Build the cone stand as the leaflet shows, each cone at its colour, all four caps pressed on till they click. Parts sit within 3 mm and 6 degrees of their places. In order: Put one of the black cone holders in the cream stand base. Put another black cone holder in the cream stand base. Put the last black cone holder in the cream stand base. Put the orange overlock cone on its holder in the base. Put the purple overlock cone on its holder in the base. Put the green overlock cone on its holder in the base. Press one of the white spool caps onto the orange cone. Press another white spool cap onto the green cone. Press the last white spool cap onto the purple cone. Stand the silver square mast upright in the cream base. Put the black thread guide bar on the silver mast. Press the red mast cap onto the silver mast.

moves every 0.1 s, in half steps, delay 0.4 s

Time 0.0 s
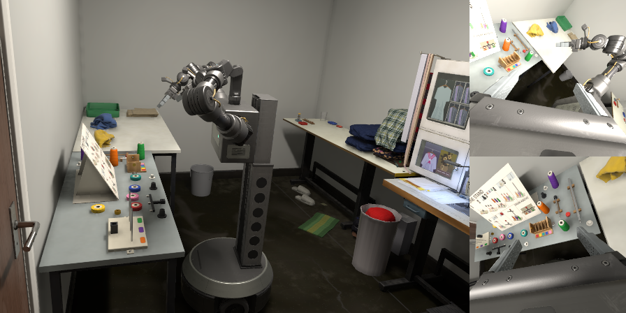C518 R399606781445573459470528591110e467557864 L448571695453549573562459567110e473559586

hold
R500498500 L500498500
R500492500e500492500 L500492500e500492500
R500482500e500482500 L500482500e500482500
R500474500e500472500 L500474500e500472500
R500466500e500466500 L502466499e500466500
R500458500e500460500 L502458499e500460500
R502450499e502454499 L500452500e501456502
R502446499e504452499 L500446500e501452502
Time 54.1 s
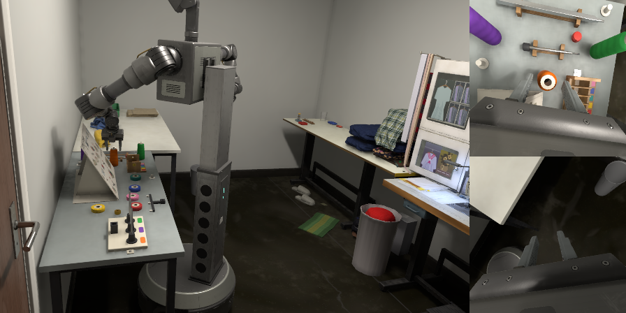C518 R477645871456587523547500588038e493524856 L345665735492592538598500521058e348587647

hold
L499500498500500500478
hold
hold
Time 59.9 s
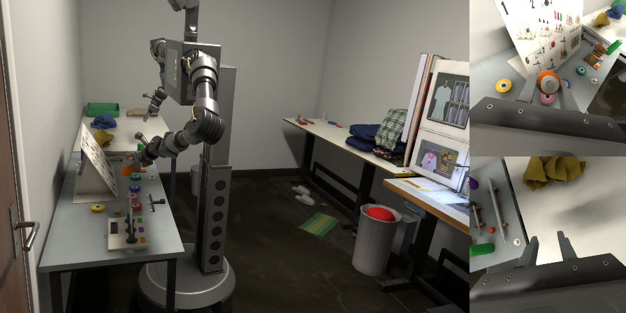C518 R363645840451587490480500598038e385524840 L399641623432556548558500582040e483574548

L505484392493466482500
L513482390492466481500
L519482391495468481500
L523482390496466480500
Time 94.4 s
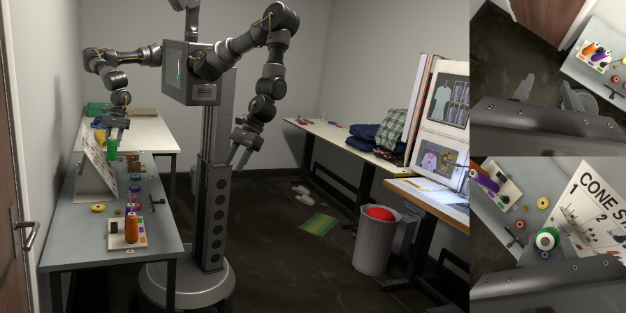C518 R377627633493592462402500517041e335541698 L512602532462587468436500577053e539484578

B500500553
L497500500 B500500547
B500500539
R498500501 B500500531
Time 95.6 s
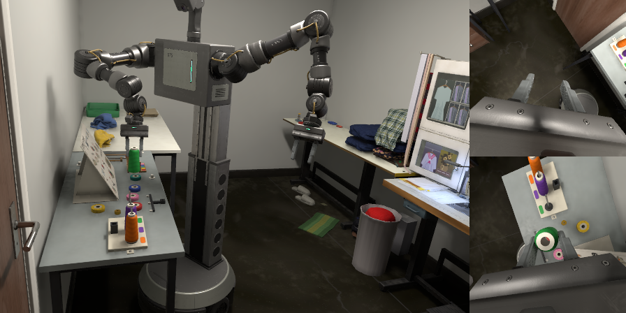C518 R407627606508592462402500479041e346541647 L570602563477587456412500547053e581484619

R503496497500496500500
R505494488500490500500
R510494450500486500500
R514494410500484500500
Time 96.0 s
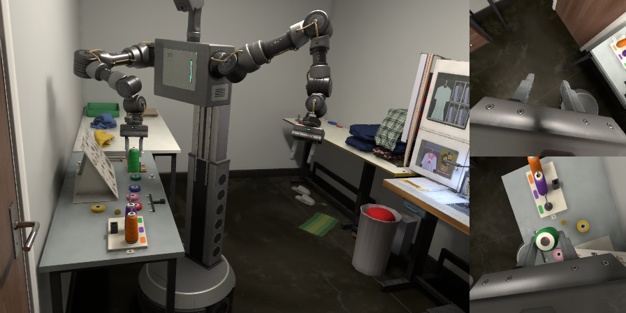C518 R407627606508592462402500479041e346541647 L570602563477587456412500547053e581484619

R515494389499482498500
R516494388497482500500
R513502406497484500500
R510508427497488500500
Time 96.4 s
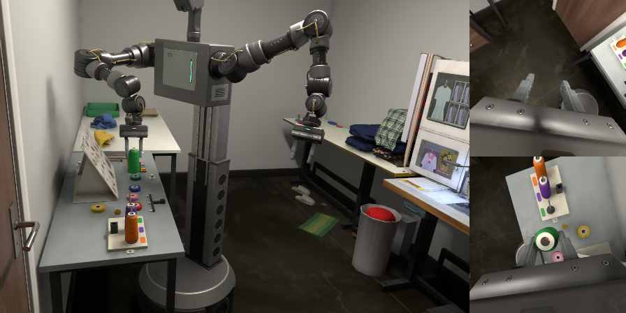C518 R408626600511592463404500472041e346541647 L570602563477587456412500547053e580484618

R504520461
R501528486500498500500
R500522500
hold
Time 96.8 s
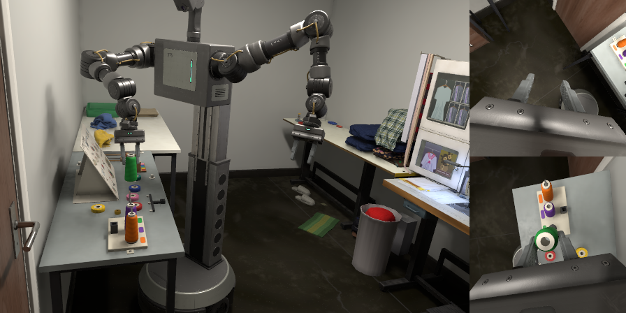C518 R411626580515592464407500462041e355540641 L570603562477587456412500547053e580484618

R498500501
hold
hold
R498520501
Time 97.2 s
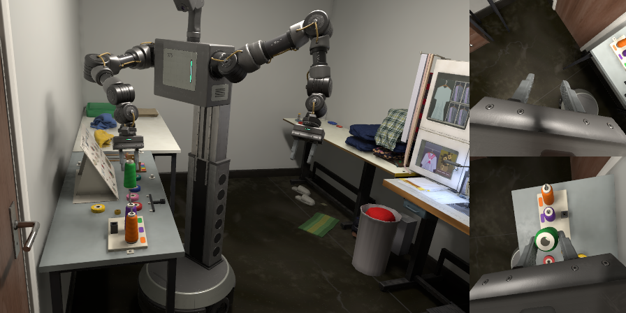C518 R411630575516592464409500459041e359544640 L570602563477587456412500547053e580484618

R498542501
R498562501
R500566500
R500572500
R501570502
R501570502
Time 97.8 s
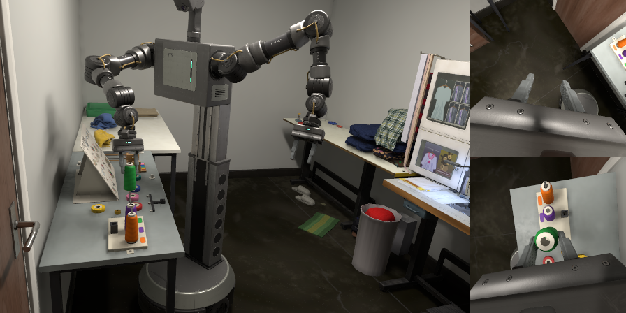C518 R411635575516592465409500459041e360547640 L570602563477587456412500547053e581484619

R498570501
R498566501
R500558500
R500544500
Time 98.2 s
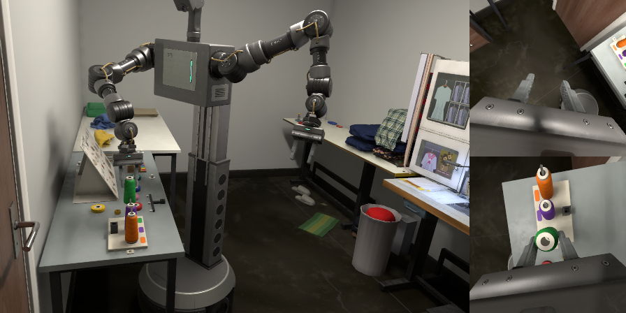C518 R411649575516592465409500459041e363557641 L570602562477587456412500547053e580484619

R498532501
R498516501
R500506500
hold
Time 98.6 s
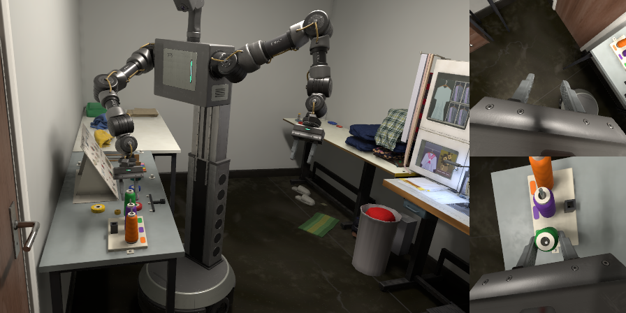C518 R411663575516592465409500459041e368566642 L570602563477587456412500547053e580484619

hold
hold
R501500502500500500512
hold
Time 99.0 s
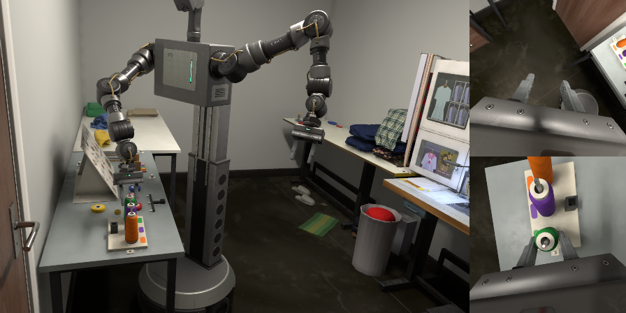C518 R411667575516592464409500459041e370569643 L570602563477587456412500547053e580484618

hold
hold
R498500501
hold
hold
